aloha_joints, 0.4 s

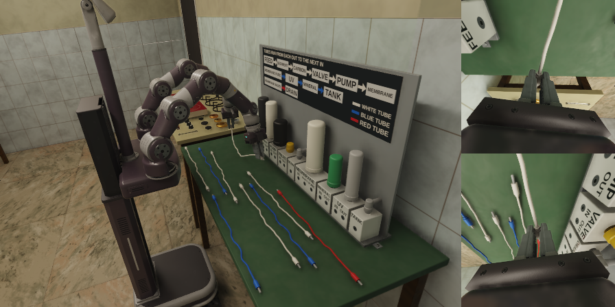R joints -15 39 10 87 -24 47 112, 518 -137 116, 7 -28 -96, 99 17 2, 13. L joints 6 37 14 85 -24 40 89, 532 296 117, 8 27 -96, -97 24 -2, 13. Torso joints 697. Base. Camera 19 -1239 759, 27 85 -46, 93 -35 -9
[0.100, 0.645, 0.240, 1.482, -0.422, 0.705, 1.549, 0.14, -0.254, 0.681, 0.174, 1.519, -0.412, 0.814, 1.954, 0.14, 0.697, 0.000, 0.000, 0.000]

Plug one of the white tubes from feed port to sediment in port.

[0.087, 0.515, 0.259, 1.618, -0.377, 0.568, 1.254, 0.00, -0.349, 0.600, 0.179, 1.576, -0.430, 0.730, 1.768, 0.00, 0.697, 0.000, 0.000, 0.000]
